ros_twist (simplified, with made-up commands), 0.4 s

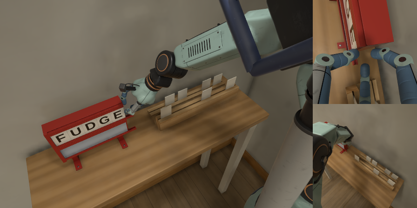R 399 433 183, 25 58 -78, 93 -37 2, 24, tips 0 -20 146, 18 10 147, -17 10 146. Base. Camera -154 444 765, 67 -14 -73, -25 -97 -5

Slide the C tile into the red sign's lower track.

twist: {linear: {x: 0.012, y: -0.048, z: 0.005}, angular: {x: -0.08, y: -0.10, z: 0.11}}
gripper: {position: 0.024}
thumb: {thumb_x: 0.000, thumb_y: 0.000, thumb_z: 0.000}
index: {index_x: 0.000, index_y: 0.000, index_z: 0.000}
middle: {middle_x: 0.000, middle_y: 0.000, middle_z: 0.000}
cmd_vel: {linear: {x: 0.000, y: 0.000}, angular: {z: 0.000}}
